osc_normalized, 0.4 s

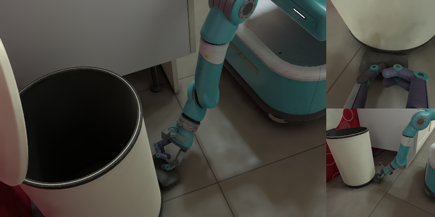R 564 128 28, 69 25 -67, 35 -94 0, 0, tips 0 4 120, 10 9 91, -10 9 91. Camera 726 657 962, -21 -60 -78, -89 44 -10

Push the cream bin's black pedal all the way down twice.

[0.010, -0.009, 0.170, 0.000, 0.000, 0.000, 0.97, 0.000, -0.020, 0.013, 0.000, 0.000, 0.000, 0.000, 0.000, 0.000]
